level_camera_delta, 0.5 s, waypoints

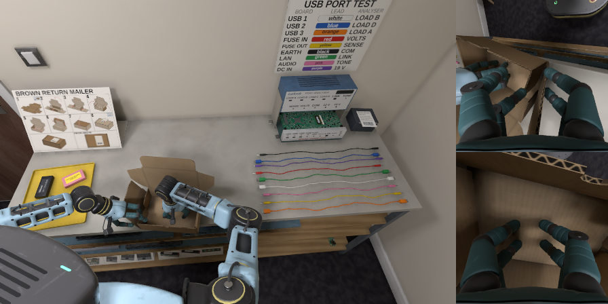R -185 982 407, 1 100 0, -99 1 -14, 27, tips 18 -25 131, 19 18 130, -19 21 130, -19 -25 131. L -330 920 359, 50 86 5, -86 50 -11, 53, tips 19 25 131, 19 -44 132, -19 -16 129, -19 25 131. Base. Camera 1849, 2 80 60, 100 -3 0

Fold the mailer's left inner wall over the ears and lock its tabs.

R499510500500500501499t500504500i500504501m500500501r500504500 L506542484493498555474t500500500i500521498m500491501r500500500 B500500501
